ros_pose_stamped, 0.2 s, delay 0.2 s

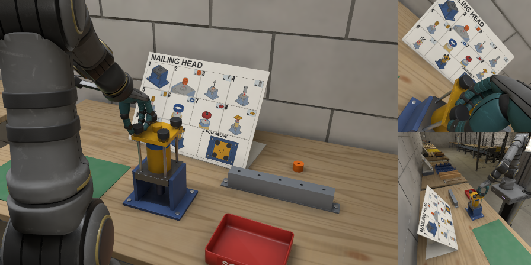R 462 144 220, 0 -1 -100, 97 -26 0, 20, tips 14 23 104, 20 55 105, 5 56 106. Base. Camera -174 -268 605, 82 33 -47, 38 -92 0
pose: {position: {x: 0.4615, y: 0.1445, z: 0.2203}, orientation: {x: 0.793, y: 0.609, z: -0.003, w: 0.001}}
gripper: {position: 0.0202}
thumb: {thumb_x: 0.0140, thumb_y: 0.0227, thumb_z: 0.1044}
index: {index_x: 0.0204, index_y: 0.0551, index_z: 0.1052}
middle: {middle_x: 0.0052, middle_y: 0.0559, middle_z: 0.1056}
base: {forward: 0.0000, left: 0.0000, turn_left: 0.000}

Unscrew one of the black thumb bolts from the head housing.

pose: {position: {x: 0.4615, y: 0.1433, z: 0.2209}, orientation: {x: 0.571, y: 0.821, z: -0.003, w: -0.003}}
gripper: {position: 0.0053}
thumb: {thumb_x: 0.0136, thumb_y: 0.0391, thumb_z: 0.0994}
index: {index_x: 0.0192, index_y: 0.0488, index_z: 0.1033}
middle: {middle_x: 0.0050, middle_y: 0.0476, middle_z: 0.1028}
